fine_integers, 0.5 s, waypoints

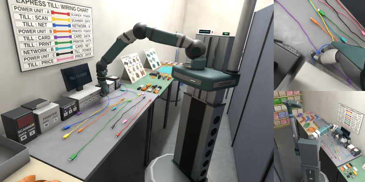R 495 -444 845, 31 -52 -80, -41 69 -60, 0, tips 49 56 112, 20 47 120, 5 37 70. Base. Camera 842 704 1343, -47 -81 -36, -87 48 5
49484,-44361,84488,-7503,27278,-9134,0,4902,5574,11169,2047,4685,11961,541,3665,7039,0,0,0

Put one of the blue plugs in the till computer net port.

49618,-44871,84317,-7564,27220,-9156,0,4141,5734,11297,2038,4367,11849,575,3739,7085,-2,0,2
